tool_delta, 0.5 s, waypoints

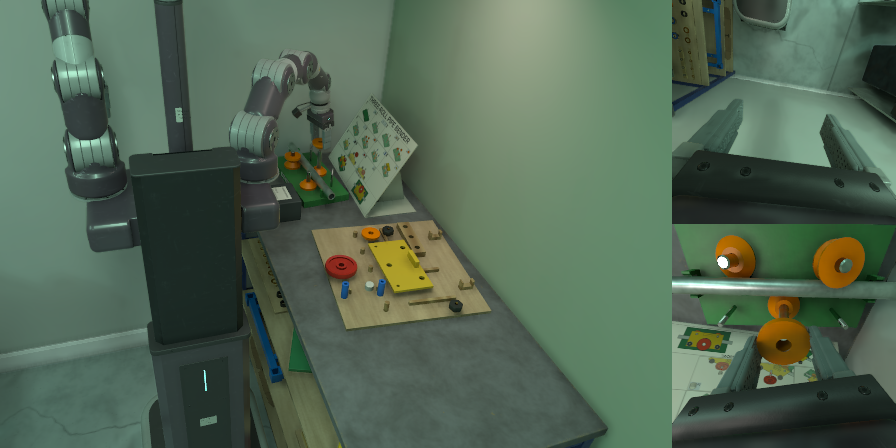R 21 923 1797, 9 100 5, -60 1 80, 58. L -635 716 1461, 0 100 0, -95 0 -33, 94. Base. Camera 1082, 5 58 81, 100 -8 0

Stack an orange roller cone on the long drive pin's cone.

R504501529499501500490 L501501500 B500500500
